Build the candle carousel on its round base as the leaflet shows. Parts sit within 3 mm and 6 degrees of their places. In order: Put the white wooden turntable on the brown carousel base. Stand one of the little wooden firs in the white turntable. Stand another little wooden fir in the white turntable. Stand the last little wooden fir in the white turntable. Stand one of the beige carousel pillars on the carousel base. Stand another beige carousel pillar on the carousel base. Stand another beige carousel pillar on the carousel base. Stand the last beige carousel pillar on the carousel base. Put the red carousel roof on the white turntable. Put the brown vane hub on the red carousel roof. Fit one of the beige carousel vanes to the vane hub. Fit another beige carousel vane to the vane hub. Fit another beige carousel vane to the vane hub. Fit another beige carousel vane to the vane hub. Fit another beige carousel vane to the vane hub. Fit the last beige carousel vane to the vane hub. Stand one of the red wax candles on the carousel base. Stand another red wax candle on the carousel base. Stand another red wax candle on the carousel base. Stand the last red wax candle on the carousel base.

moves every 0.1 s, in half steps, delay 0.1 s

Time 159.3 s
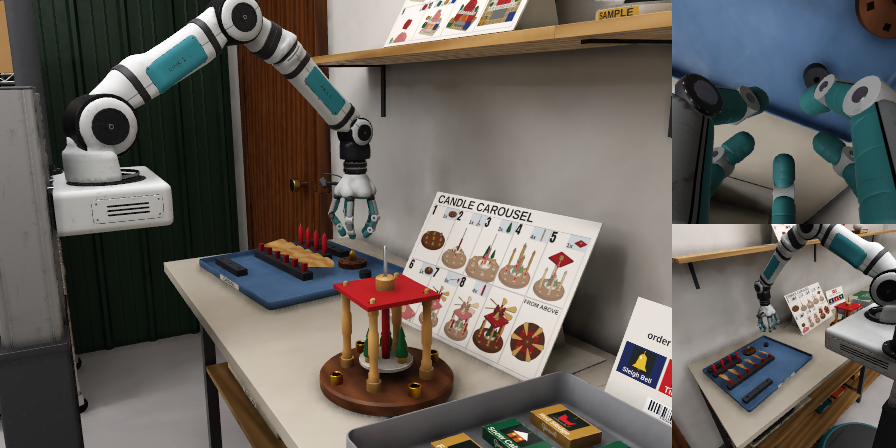C513 R510594642499600500600501505046t500469647i530490646m518525647r482525646l470490646e447470592

R492530618502498498500
R492530618502496498500
R493540598
R495556565502498500500
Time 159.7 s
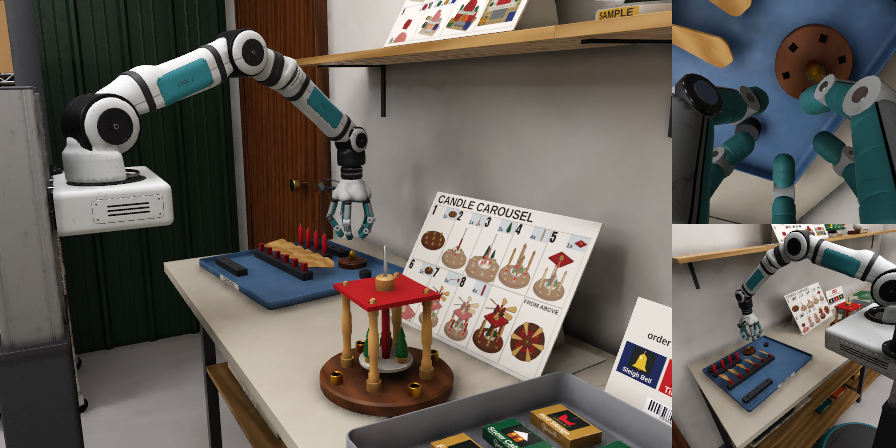C513 R509602668500600499600500507046t500469647i530490646m518525647r482525646l470490646e447487605

R498552531
R499524508
hold
hold
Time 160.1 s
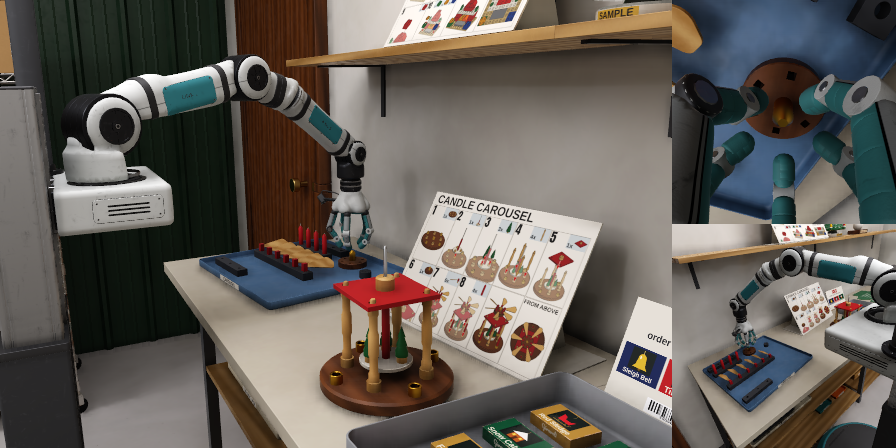C513 R508609672500600500600500507046t500469647i530490646m518525647r482525646l470490646e448495608

hold
hold
R501498494
hold
hold
